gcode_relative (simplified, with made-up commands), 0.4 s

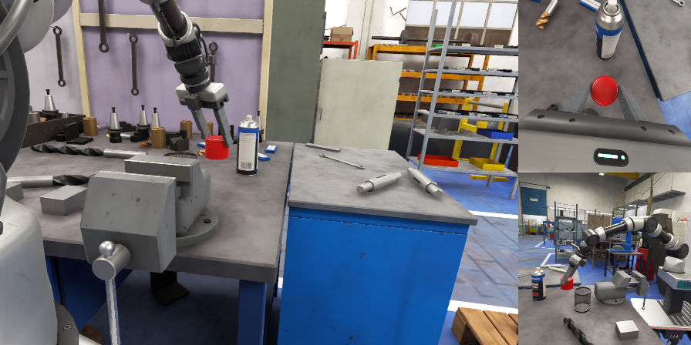R 752 254 138, 46 -8 -88, -16 -99 0, 64. Camera -22 -205 320, 88 37 -29, 41 -91 5

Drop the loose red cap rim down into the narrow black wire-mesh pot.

G91 G1 X-57.7 Y29.7 Z40.4 A0.0 B0.0 C0.0 S61.2
